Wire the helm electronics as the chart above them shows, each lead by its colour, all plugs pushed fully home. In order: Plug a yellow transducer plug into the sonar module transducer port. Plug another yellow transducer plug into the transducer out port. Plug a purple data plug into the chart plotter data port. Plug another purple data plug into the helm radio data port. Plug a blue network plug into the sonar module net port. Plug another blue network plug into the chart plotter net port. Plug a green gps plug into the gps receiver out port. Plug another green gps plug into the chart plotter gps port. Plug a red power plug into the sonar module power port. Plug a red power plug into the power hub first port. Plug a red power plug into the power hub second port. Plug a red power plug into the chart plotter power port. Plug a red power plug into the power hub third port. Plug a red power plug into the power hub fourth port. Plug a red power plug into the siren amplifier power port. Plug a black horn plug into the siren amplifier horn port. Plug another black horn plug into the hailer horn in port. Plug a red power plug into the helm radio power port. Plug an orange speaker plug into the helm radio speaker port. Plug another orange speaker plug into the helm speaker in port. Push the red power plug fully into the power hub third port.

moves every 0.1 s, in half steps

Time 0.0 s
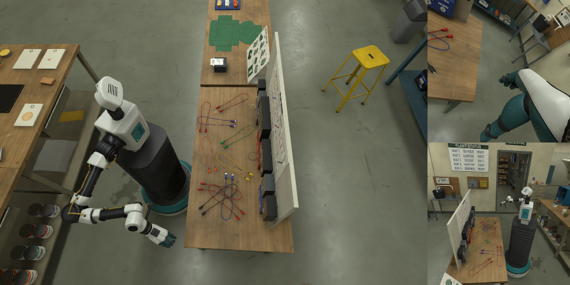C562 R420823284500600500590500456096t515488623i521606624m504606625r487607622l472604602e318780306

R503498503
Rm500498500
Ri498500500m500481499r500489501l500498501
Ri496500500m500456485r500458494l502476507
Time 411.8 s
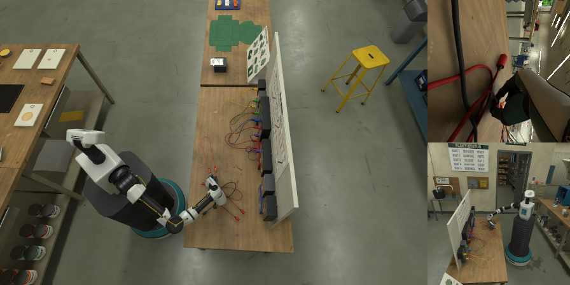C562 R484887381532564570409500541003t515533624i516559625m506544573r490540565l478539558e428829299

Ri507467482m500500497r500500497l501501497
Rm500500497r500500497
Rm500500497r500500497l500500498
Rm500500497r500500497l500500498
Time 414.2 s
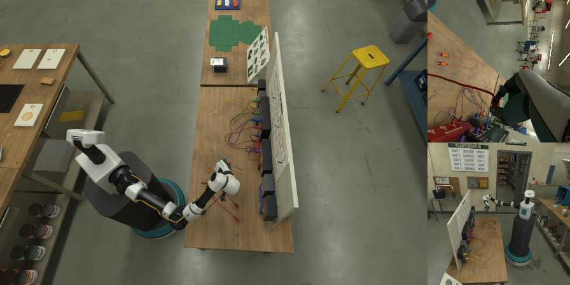C562 R506795369545569557417508555003t515534624i516559625m506545563r490543556l478542551e444796302

R500366500512518486500
R497366500513520484500
R497368500516522485500
R497372500516522485500
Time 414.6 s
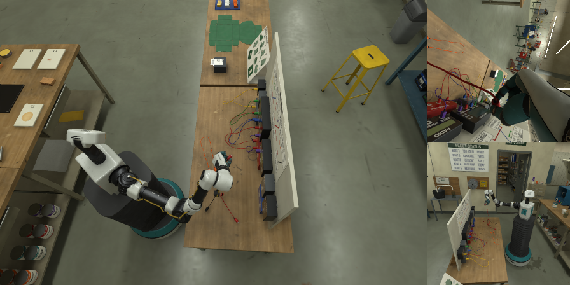C562 R507768368559559556426511566003t515534624i516559625m506545563r490543556l478542551e449793310

R498384501516520485500
R498392501516518485500
R497400500517518486500
R497402500517518486500
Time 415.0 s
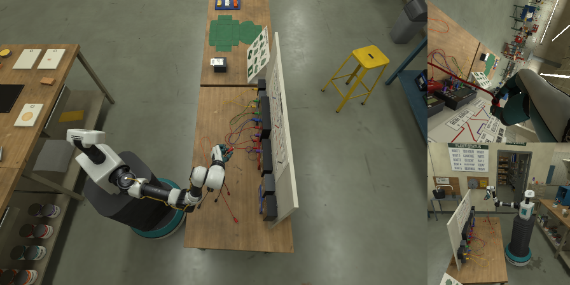C562 R508746368571547553436509577003t515534624i516559625m506545563r490543556l478542551e453787321

R497402500517520486500
R497402500517520486500
R496402501518520488500
R496406501517520489500
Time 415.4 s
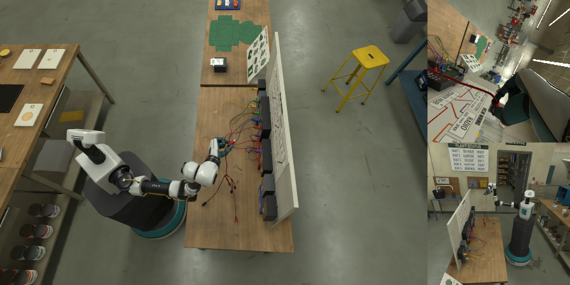C562 R508727367581534548448504585003t515534624i516559625m506545563r490543556l478542551e455778332

R496422501515516490500
R496446501509512492500
R497470500
hold
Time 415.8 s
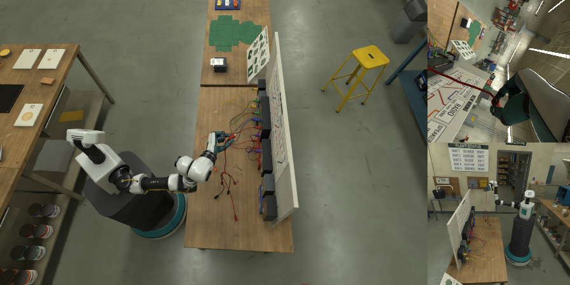C562 R508716367586527543455500589003t515534624i516559625m506545563r490543556l478542551e454772339

R497496500502500499500
hold
hold
hold
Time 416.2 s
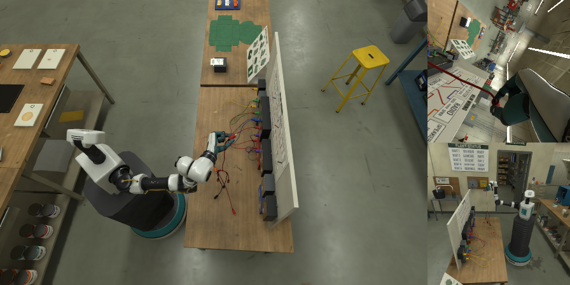C562 R509715367586526543455500589003t515534624i516559625m506545563r490543556l478542551e455772339

hold
hold
R493496501
hold
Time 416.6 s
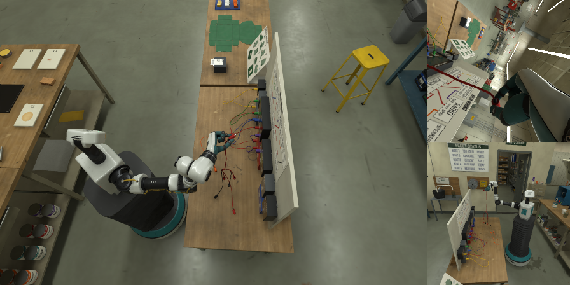C562 R508715367586526543455500589003t515534624i516559625m506545563r490543556l478542551e455772339

hold
hold
hold
hold
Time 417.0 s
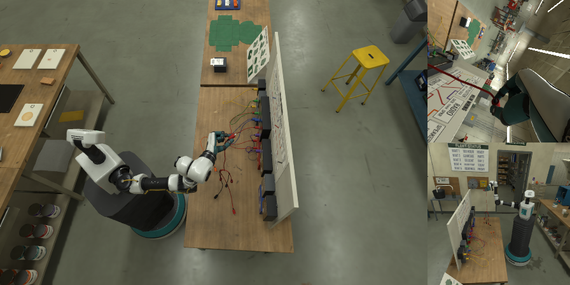C562 R508715368586526543455500589003t515534624i516559625m506545563r490543556l478542551e455772339

hold
hold
hold
hold
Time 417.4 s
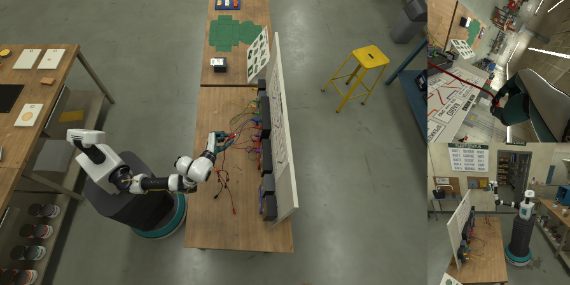C562 R508715367586526543455500589003t515534624i516559625m506545563r490543556l478542551e455772339

hold
hold
hold
hold
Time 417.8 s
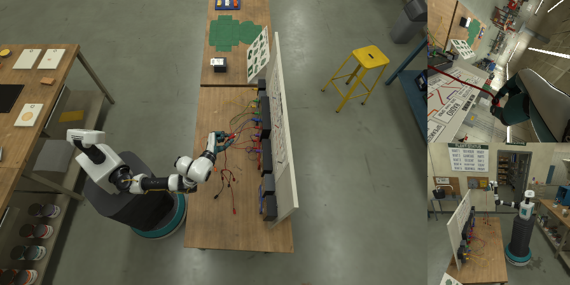C562 R508715367586526543455500589003t515534624i516559625m506545563r490543556l478542551e455772339

hold
hold
hold
hold
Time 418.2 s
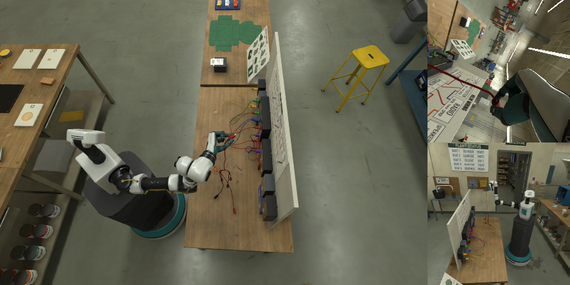C562 R508715367586526543455500589003t515534624i516559625m506545563r490543556l478542551e455772339

hold
hold
hold
hold
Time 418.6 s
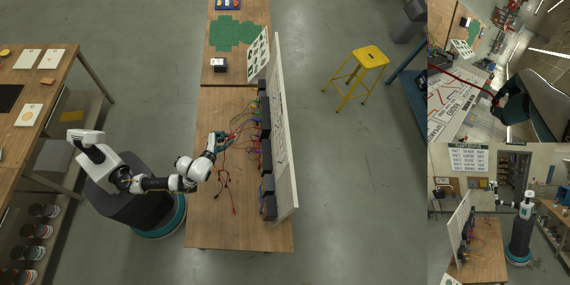C562 R508715367586526543455500589003t515534624i516559625m506545563r490543556l478542551e455772339

hold
hold
hold
hold
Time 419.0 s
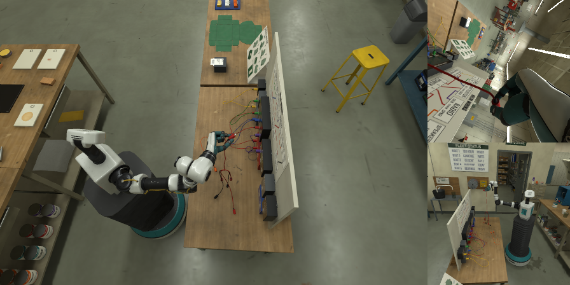C562 R508715368586526543455500589003t515534624i516559625m506545563r490543556l478542551e455772339

hold
hold
hold
hold
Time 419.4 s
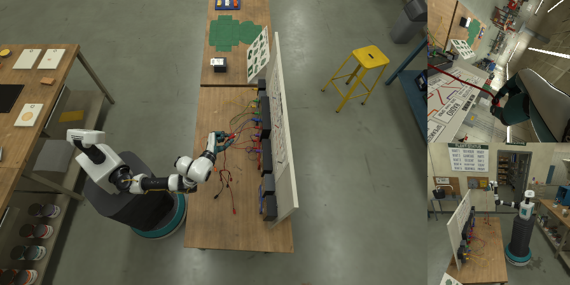C562 R508715368586526543455500589003t515534624i516559625m506545563r490543556l478542551e455772339

hold
hold
hold
hold
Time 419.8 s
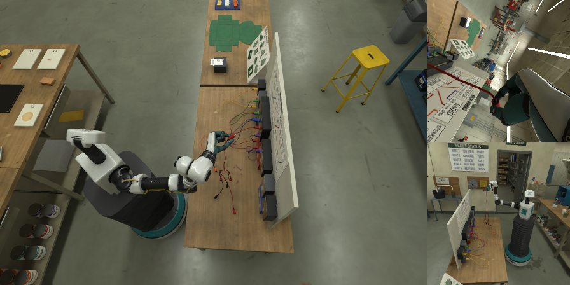C562 R508715368586526543455500589003t515534624i516559625m506545563r490543556l478542551e455772339

hold
hold
hold
hold
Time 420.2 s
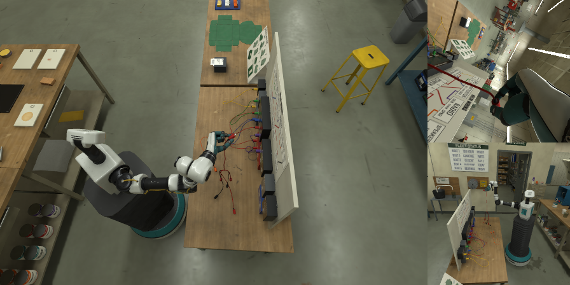C562 R508715367586526543455500589003t515534624i516559625m506545563r490543556l478542551e455772339

hold
hold
hold
hold
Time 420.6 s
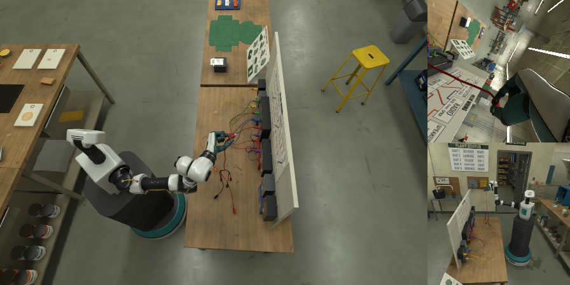C562 R508715367586526543455500589003t515534624i516559625m506545563r490543556l478542551e455772339

hold
hold
hold
hold
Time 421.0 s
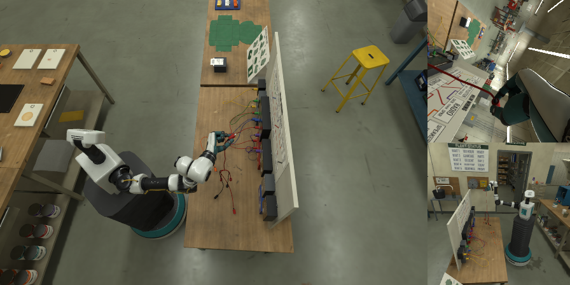C562 R508715368586526543455500589003t515534624i516559625m506545563r490543556l478542551e455772339

hold
hold
hold
R502494499488516489500
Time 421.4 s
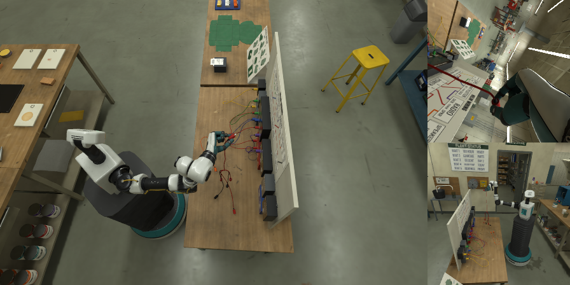C562 R508715367586526543455500589003t515534624i516559625m506545563r490543556l478542551e455772339

R507494499478532476500
R510496502469544468500
R510498502467550465500
R509500498464552468500
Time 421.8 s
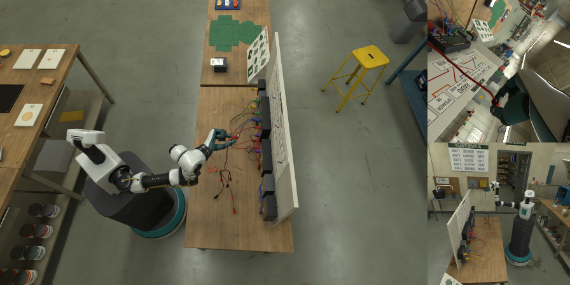C562 R511715366597516520477519595003t516534624i516559625m506545563r490543556l478542551e455774350

R506500495461552470500
R501502492457552473500
R497502493456554477500
R492502491454554481500
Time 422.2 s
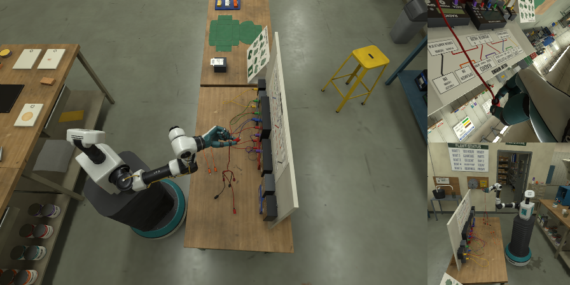C562 R513715363598494480521548585003t516534624i516559625m506545563r490543556l478542551e452777368

R491502492452552485500
R491502495460542488500
R492500496471530493500
R495498497486518496500
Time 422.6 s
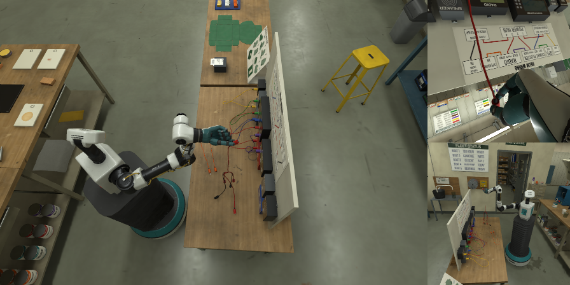C562 R511715362587478457546565560003t516534624i516559625m506545563r490543556l478542551e448782380

hold
hold
hold
hold
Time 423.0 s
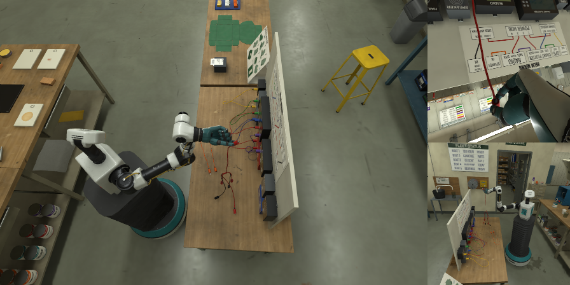C562 R511715361586476454549566558003t516534624i516559625m506545563r490543556l478542551e447782381

hold
hold
hold
hold
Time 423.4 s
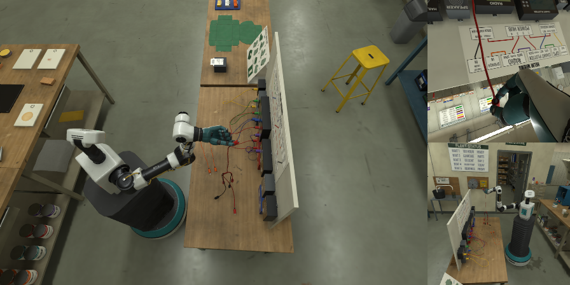C562 R511715361586476454549566558003t516534624i516559625m506545563r490543556l478542551e447782381

hold
hold
hold
hold
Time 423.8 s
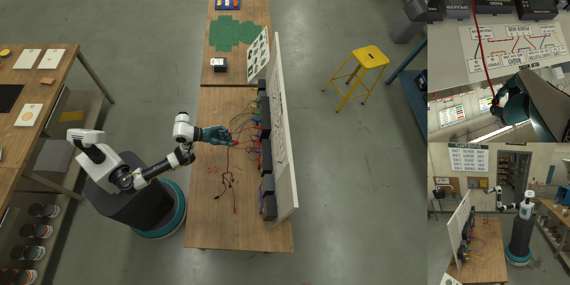C562 R511715361586476454549566558003t516534624i516559625m506545563r490543556l478542551e447782381

hold
hold
hold
hold
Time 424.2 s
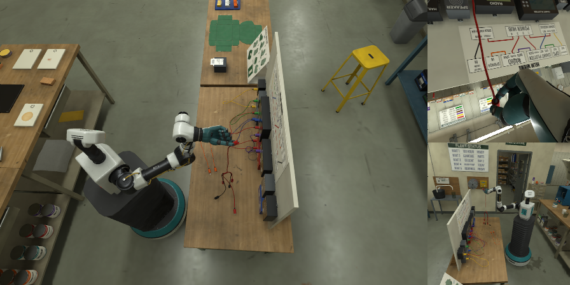C562 R511715361586476454549566558003t516534624i516559625m506545563r490543556l478542551e447782381

hold
Rt503534484i507466481
hold
hold
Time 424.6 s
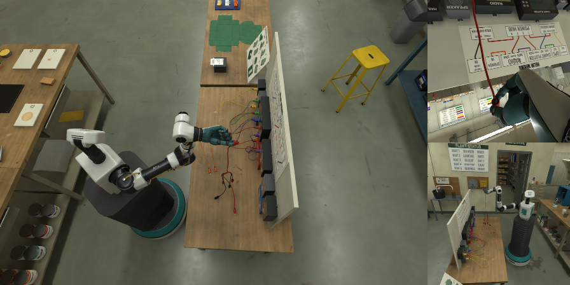C562 R511715361586476454549566558003t516534624i516559625m506545563r490543556l478542551e447782381

hold
hold
hold
hold
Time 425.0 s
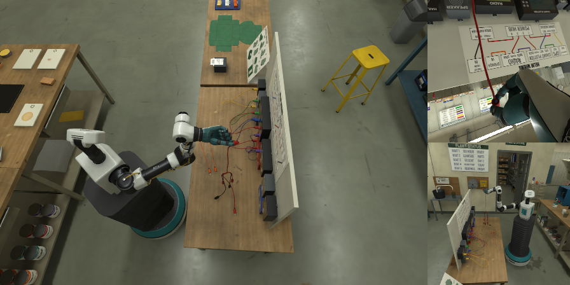C562 R511715361586476454549566558003t515534624i516559625m506545563r490543556l478542551e447782381

hold
hold
hold
hold
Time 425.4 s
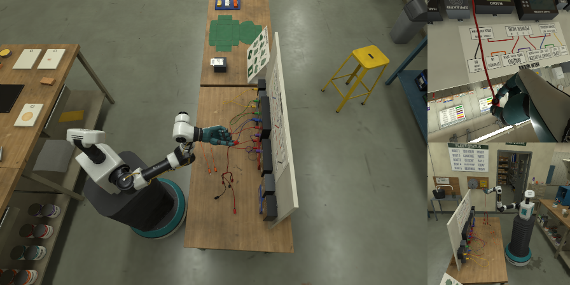C562 R511715361586476454549566558003t515534624i516559625m506545563r490543556l478542551e447782381

hold
hold
hold
hold
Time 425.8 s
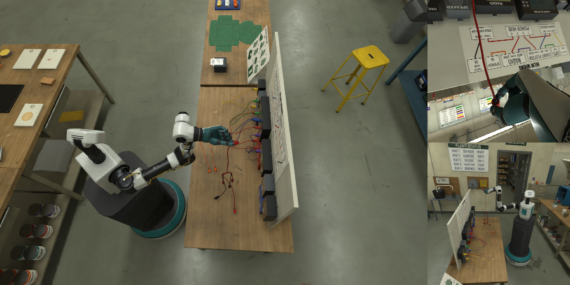C562 R511715361586476454549566558003t515534624i516559625m506545563r490543556l478542551e447782381

hold
hold
hold
hold
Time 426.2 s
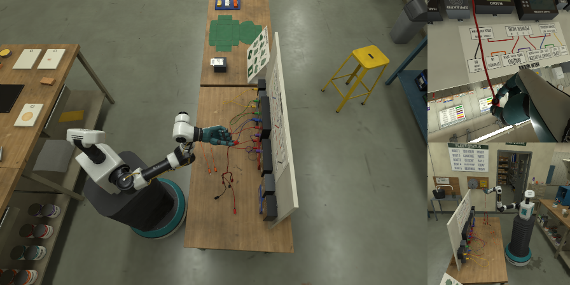C562 R511715361586476454549566558003t515534624i516559625m506545563r490543556l478542551e447782381

R495516504500502503500
R496536511
R495556517499504506500
R494560518499506506500
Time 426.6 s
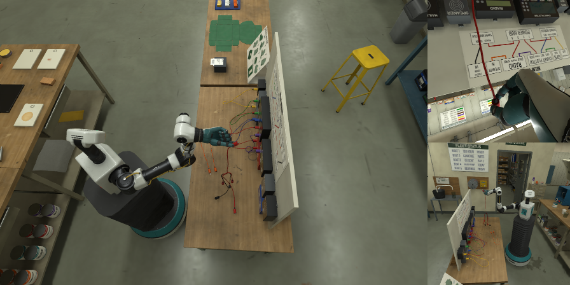C562 R511722363586478453548567557003t515534624i516559625m506545563r490543556l478542551e447788381

R492564519499506506500
R492564519499504506500
R494566518501504507500
R494564518501504507500
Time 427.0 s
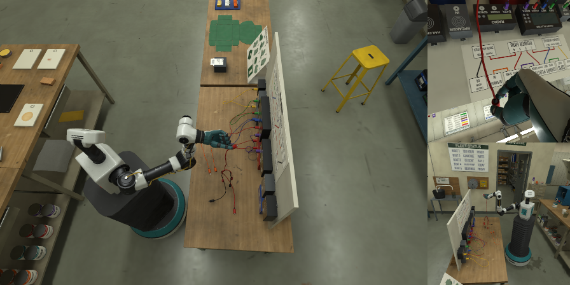C562 R511736367585481451547569555003t515534624i516559625m506545563r490543556l478542551e446800381

R494564518499504506500
R494564518499504506500
R494564518499504506500
R492566519501504507500
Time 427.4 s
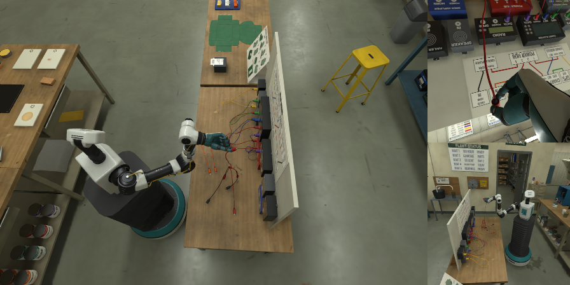C562 R510748370584484449546571554003t515534624i516559625m506545563r490543556l478542551e443811380

R492564519499504506500
R493564516498504507500
R493564516499504506500
R493566516501502507500
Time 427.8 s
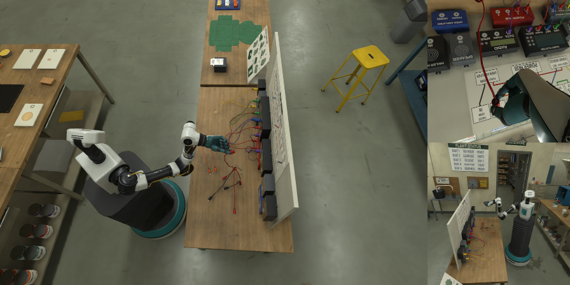C562 R509764373583488446544573552003t515534624i516559625m506545563r490543556l478542551e439821380

R494566518501502507500
R493564516499502506500
R491564518499502506500t505534484
R491564518499502506500
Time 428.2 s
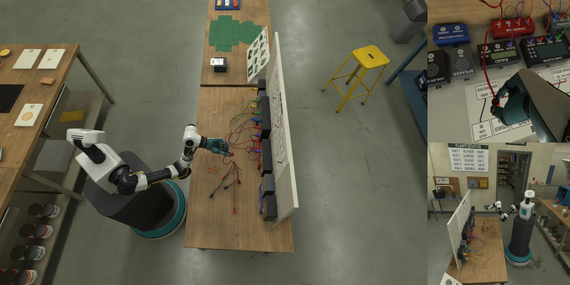C562 R509776376583491445542575551003t515534624i516559625m506545563r490543556l478542551e434831378

R493566516499502506500
R493566516499502506500
R493566516499500506500
R493564516499500506500
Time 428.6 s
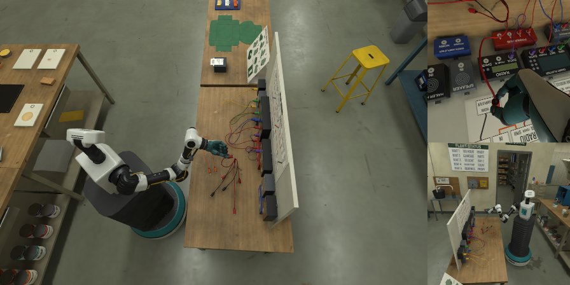C562 R508792380583495444539577551003t515534624i516559625m506545563r490543556l478542551e428839376

R491566515501500507500
R491566518502500506500
R485568530505496506500
R482570545509488505500
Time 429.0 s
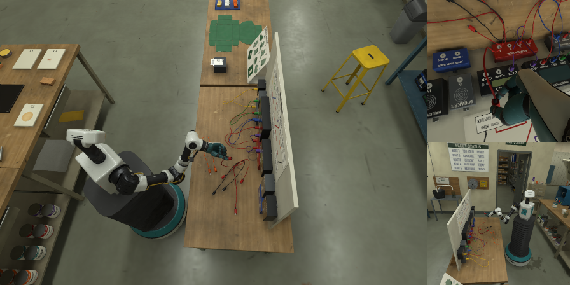C562 R507804383583498444536578551003t515534624i516559625m506545563r490543556l478542551e421846375

R474572564515480506500
R472570574519476505500
R474558567519478505500
R482538548515484503500
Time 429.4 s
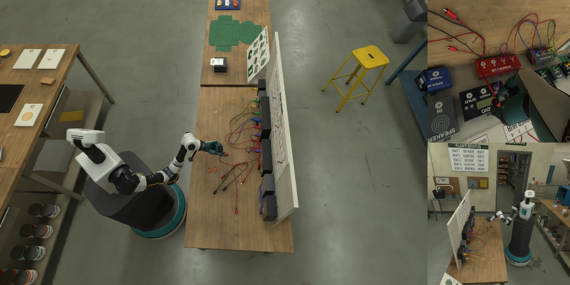C562 R502819396590507456526573563003t515534624i516559625m506545563r490543556l478542551e410853377

R489518524508490501500
R495506509
hold
R497496500
